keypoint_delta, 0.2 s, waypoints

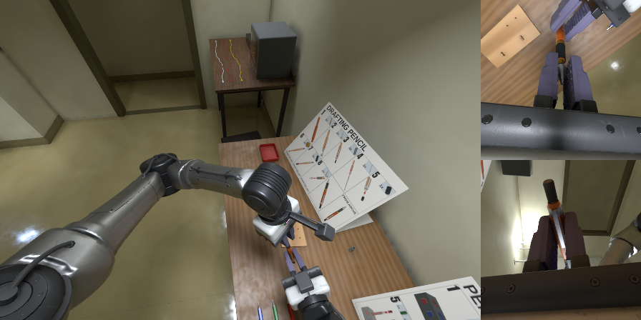R 137 576 135, -22 25 94, -92 26 -28, 12. L 103 482 160, 31 93 -18, -68 9 -72, 10. Base. Camera 752, 0 78 63, 100 0 0

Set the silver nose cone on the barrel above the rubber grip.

R500500500488503497511497504 L500501500507498508493500493 B500500500
